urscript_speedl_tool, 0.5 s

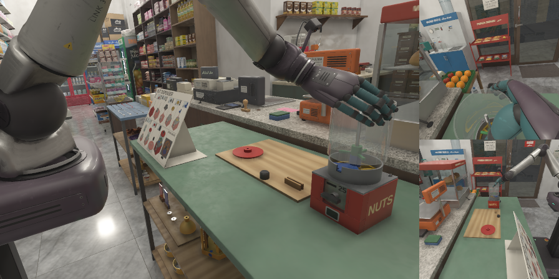R 322 122 529, 69 68 24, 35 -2 -94, 96, tips 15 -22 117, 21 109 122, 4 107 125, -12 104 122, -28 102 104. Base. Camera 391, -2 31 95, 100 7 0

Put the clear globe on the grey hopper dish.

speedl(in_tool([-0.008, 0.000, 0.005, 0.00, 0.00, 0.00]), a=5)
rq_move(0)
set_thumb([0.000, 0.000, 0.000])
set_index([0.000, 0.000, 0.000])
set_middle([0.000, 0.000, 0.000])
set_ring([0.000, 0.000, 0.000])
set_little([0.000, 0.000, 0.000])
set_base([0.000, 0.000, 0.000])
